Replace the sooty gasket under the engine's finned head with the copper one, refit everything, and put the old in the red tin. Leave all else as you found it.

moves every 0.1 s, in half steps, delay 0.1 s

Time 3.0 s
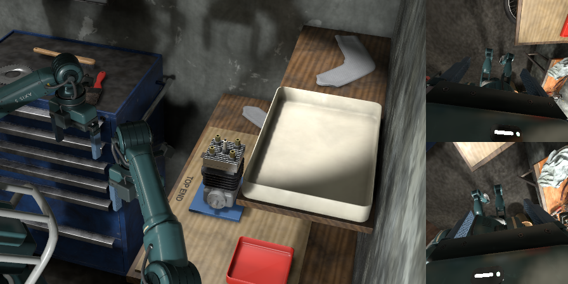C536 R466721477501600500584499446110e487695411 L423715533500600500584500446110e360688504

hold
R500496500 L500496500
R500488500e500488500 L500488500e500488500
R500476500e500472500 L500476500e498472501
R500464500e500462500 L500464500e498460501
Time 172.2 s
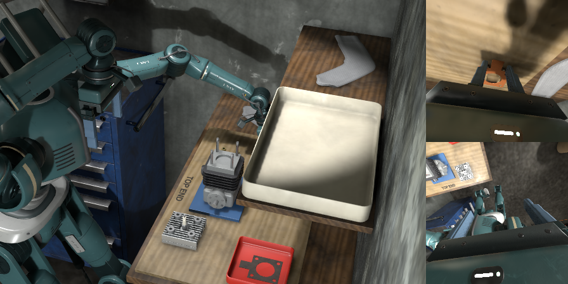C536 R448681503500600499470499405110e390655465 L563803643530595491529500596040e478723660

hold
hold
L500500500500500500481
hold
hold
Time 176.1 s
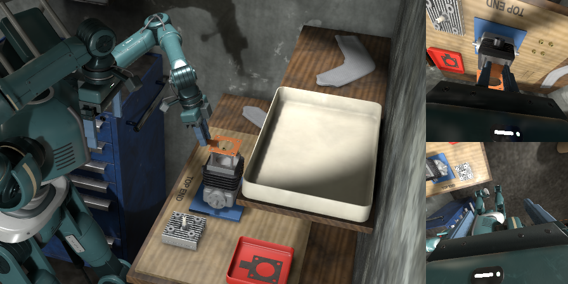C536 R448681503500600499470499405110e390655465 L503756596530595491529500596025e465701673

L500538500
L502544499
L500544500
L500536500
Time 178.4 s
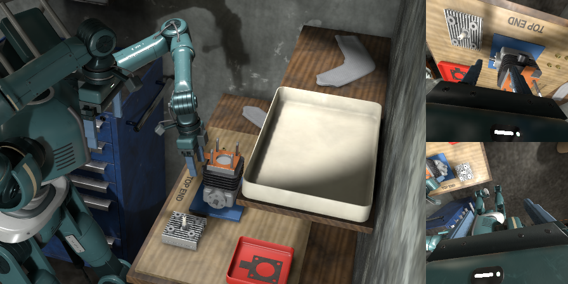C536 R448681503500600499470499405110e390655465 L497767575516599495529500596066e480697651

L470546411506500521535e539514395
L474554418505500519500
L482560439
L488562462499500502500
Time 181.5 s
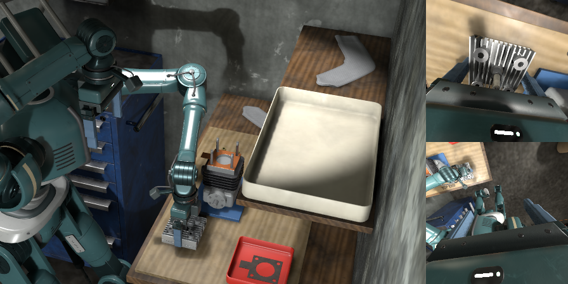C536 R448681503500600499470499405110e390655465 L489803551500600500529500596103e492715618

L508406514e492450531
L514396521e487446538
L517394525e484448543
L517394526e482450542
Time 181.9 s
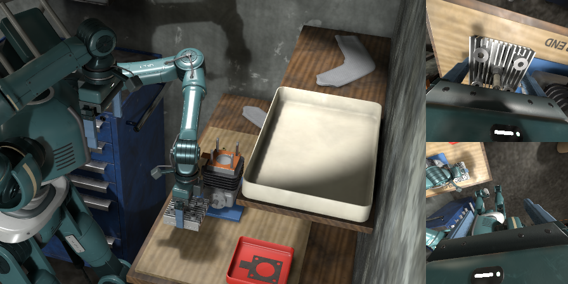C536 R448681503500600499470499405110e390655465 L491785554500600500529500596103e490705624

L520394528
L523394531
L527402539500498500500
L537416554
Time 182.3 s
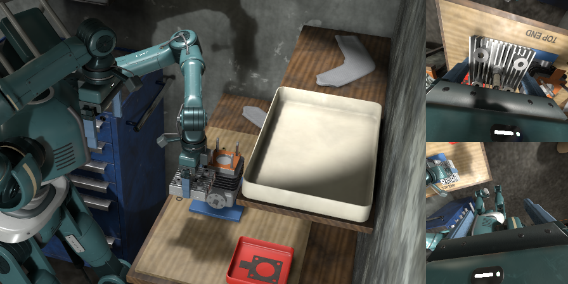C536 R448681503500600499470499405110e390655465 L495762560500600500529500596103e486695633

L545436569
L554458579
L557478584e477506556
L560490588e478510551
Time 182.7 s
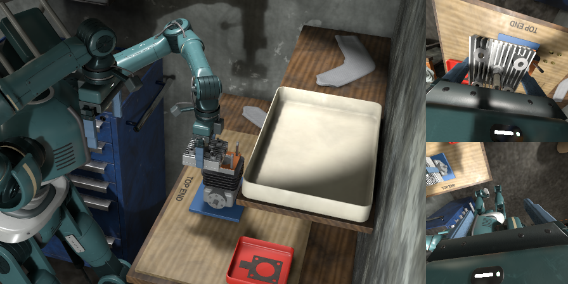C536 R448681503500600499470499405110e390655465 L505748574500600499528501596103e482693645

L557498584e481514544
L540516560
L520528530501500498500
L507522511
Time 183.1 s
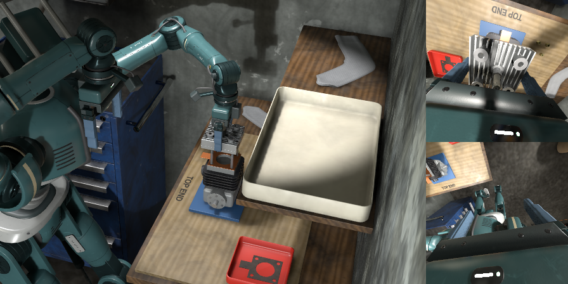C536 R448681503500600499470499405110e390655465 L516749591499600499528501596103e478696655

hold
hold
hold
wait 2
L499502498
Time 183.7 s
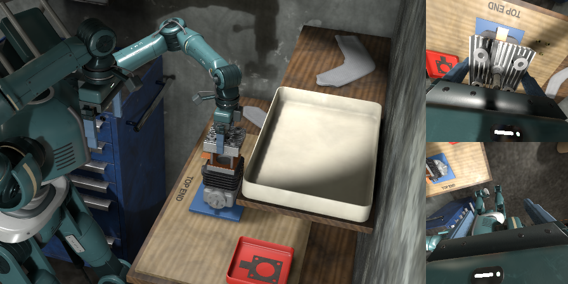C536 R448681503500600499470499405110e390655465 L517752592500600500528500596103e478697656

L501506498
L502510499
L502508499
L500504500
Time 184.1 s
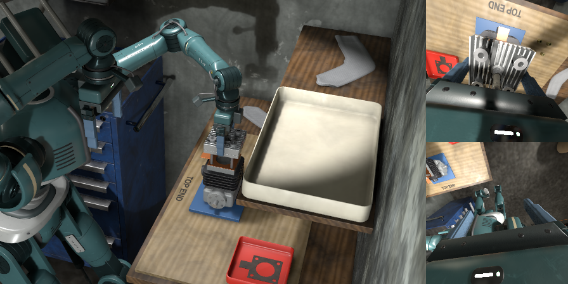C536 R448681503500600499470499405110e390655465 L518754592500600500528500596103e478698656

hold
hold
hold
L500514500
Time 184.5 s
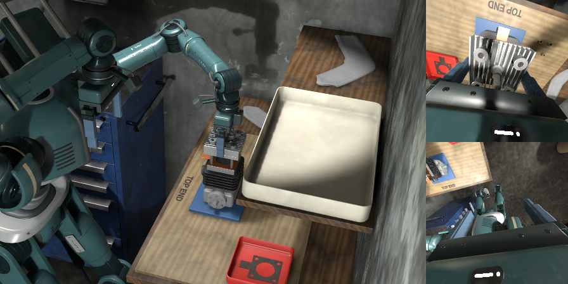C536 R448681503500600499470499405110e390655465 L518755592500600500528500596103e478699656

L500532500
L500536500
L500528500
L500520500
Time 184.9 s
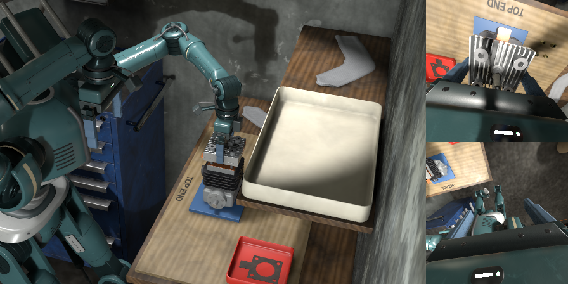C536 R448681503500600499470499405110e390655465 L517762592500600500529500596103e479701656

L500516500
L500514500
L500512500
L500506500
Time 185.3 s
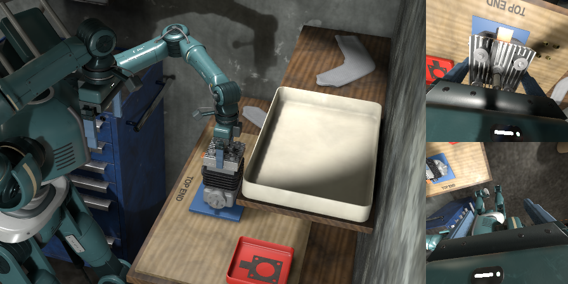C536 R448681503500600499470499405110e390655465 L517766592500600500529500596103e479703656

L500500500
hold
hold
L500502500500500500510
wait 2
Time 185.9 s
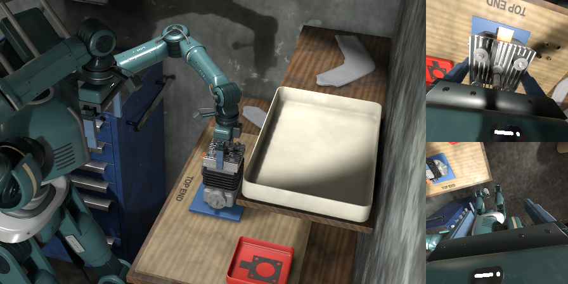C536 R448681503500600499470499405110e390655465 L517767592500600500529500596104e479703656

hold
hold
hold
L500464500
L500428500e491468498
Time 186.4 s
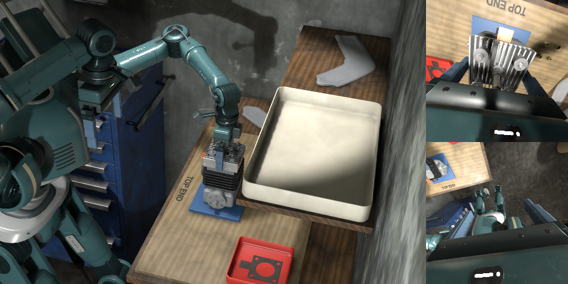C536 R448681503500600499470499405110e390655465 L517766592500600500529500596110e479703656

L500408500
L498410507500502500460
L493432537500512500460
L488462571502520499460
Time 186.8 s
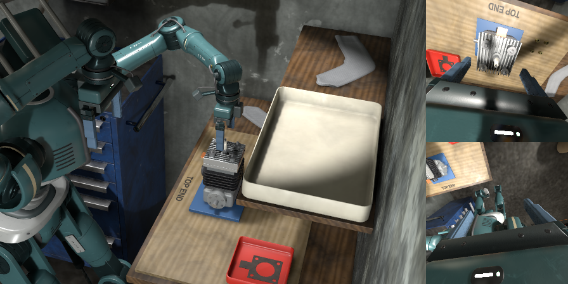C536 R448681503500600499470499405110e390655465 L517747593500600499530500595103e477696656

L490496587500524500460
L497524590500526500460
L508550578502526499460
L517568566502526499460
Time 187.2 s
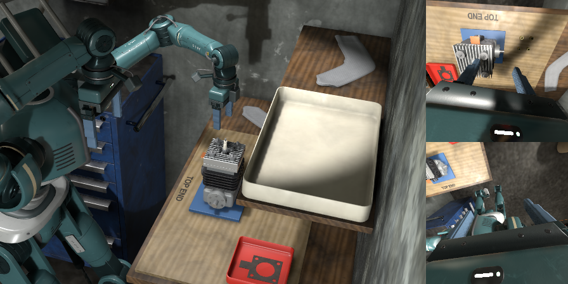C536 R448681503500600499470499405110e390655465 L516748612501600499547500588067e469701668

L523576558500526500466e483526523
L527578555500526500500
L527578555502526499500
L525580556502528499500
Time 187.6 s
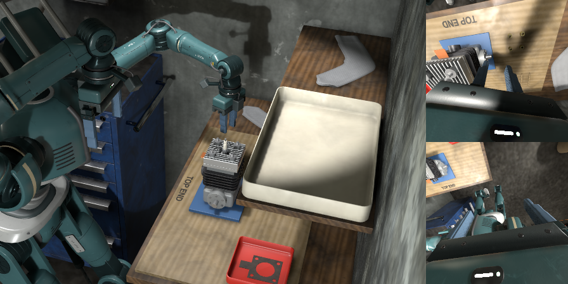C536 R448681503500600499470499405110e390654465 L521765624500600499564500577031e465707674

L524580554500528500500
L526578553500526500500
L526578553499526498500
L524576552499524498500
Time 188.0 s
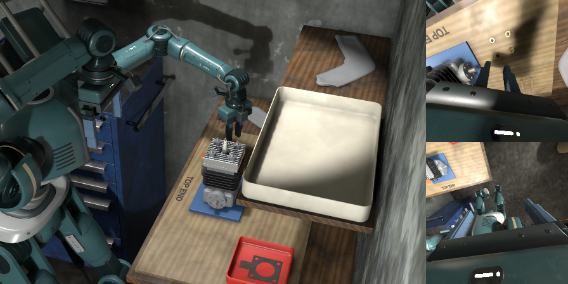C536 R448681503500600499470499405110e390655465 L526782636499600500578501562028e464713675

L520566546500514500500
L517550535
L509528518501502498500
hold
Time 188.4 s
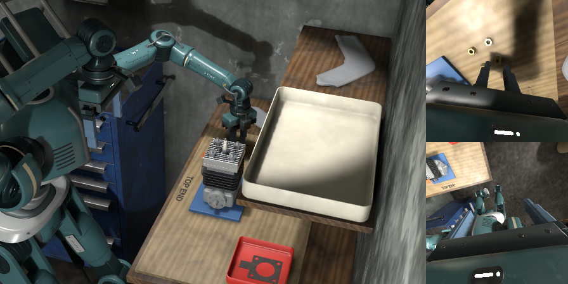C536 R448681503500600499470499405110e390655465 L531795645499600500584501555028e466717675

hold
hold
L502524499500496500500
L502548499e513508486
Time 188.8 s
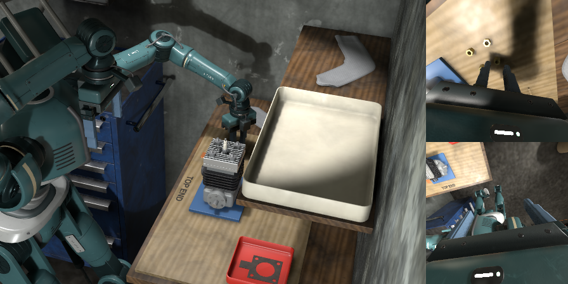C536 R448681503500600499470499405110e390655465 L531796645500600500584500555028e465717675

L502550499e513506488
L502534499
L498518501
hold
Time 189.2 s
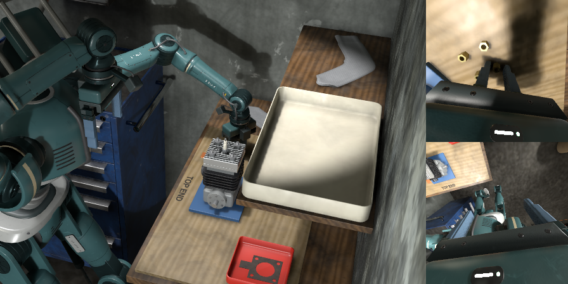C536 R448681503500600499470499405110e390654465 L531805646500600500583500556028e468719672

hold
L502498499500498500472
hold
hold
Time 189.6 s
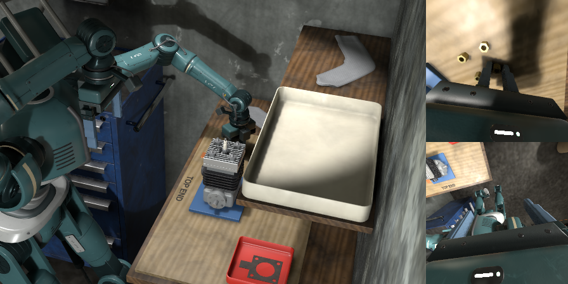C536 R448681503500600499470499405110e390654465 L531805645500600500583500557019e468719672

hold
hold
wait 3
L498470499
L497440497500494500500
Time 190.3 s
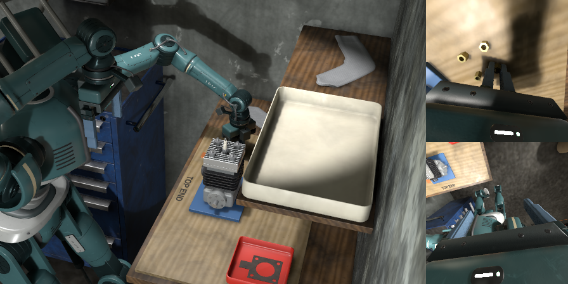C536 R448681503500600499470499405110e390654465 L531805645500600500582500557013e468719672

L495428487498460501500
L487432474499422502500
L484438463499404502500
L483442457501402502500e496480501
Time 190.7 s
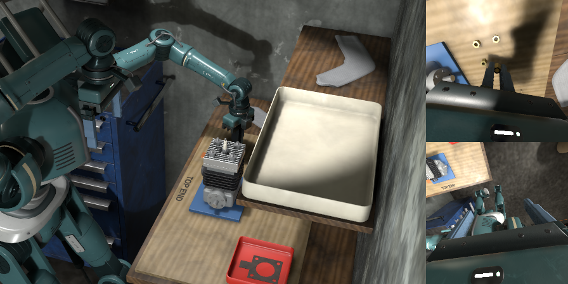C536 R448681503500600499470499405110e390654465 L529791642500600500562500578013e465716675

L480444456500402500500e499476498
L480442454498400501500
L480442454498400501500
L482444453499400502500
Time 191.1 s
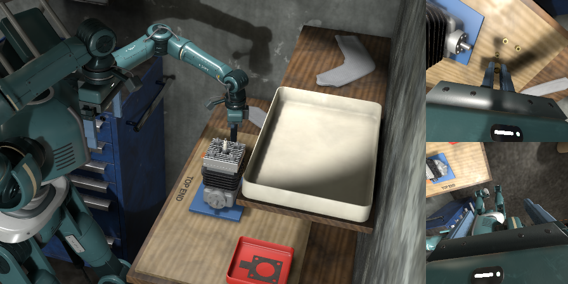C536 R448681503500600499470499405110e390655465 L525779633501600500493500600013e464712675

L482444453499400502500
L482444453499400502500
L480444454498400501500e511472485
L480446454500400500500e510468483
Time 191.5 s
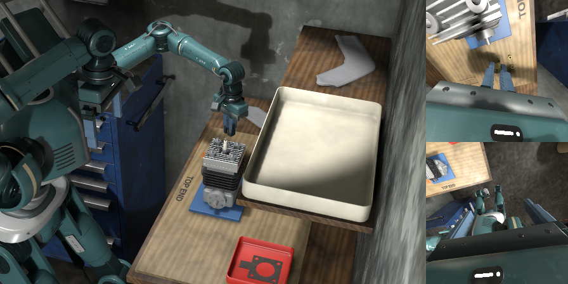C536 R448681503500600499470499405110e390655465 L521766622500600500427500568013e466708673

L479450450499402502500e513472480
L478454446499408502500e515474478
L477458442500442500500e516472475
L475466443500478500500
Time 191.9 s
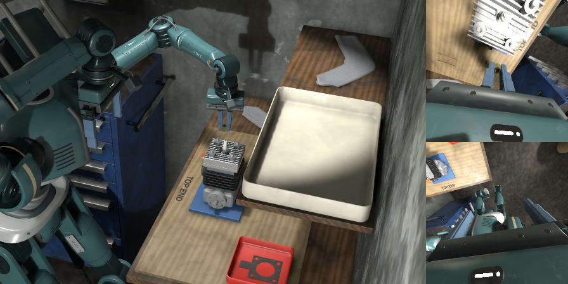C536 R448681503500600499470499405110e390655465 L516755612500600500400500502013e468701669

L480492456
L488518470
L496520485
hold
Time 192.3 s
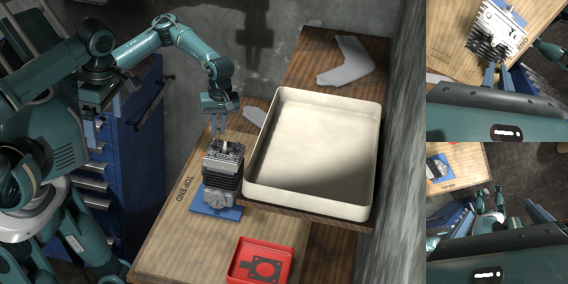C536 R448681503500600499470499405110e390655465 L512753602500600501400500492013e472699665

hold
hold
L501504502
L501510504
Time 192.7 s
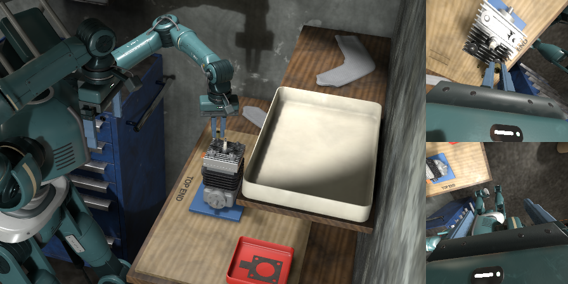C536 R448681503500600499470499405110e390655465 L512754601500600500400500493013e472699664

L499514502
L498514501
L500508500
hold
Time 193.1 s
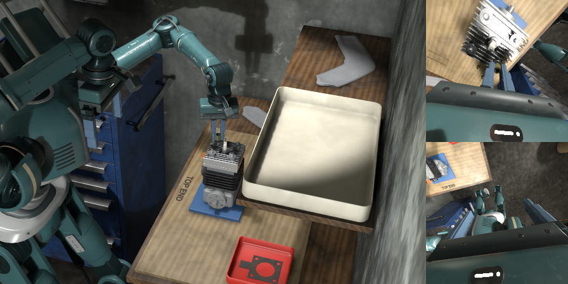C536 R448681503500600499470499405110e390655465 L512756601500600500400500493013e472700665

hold
L500502500500546500500
L500502500500594500500
L500504500500610500500e500502500
L500504500502610499500
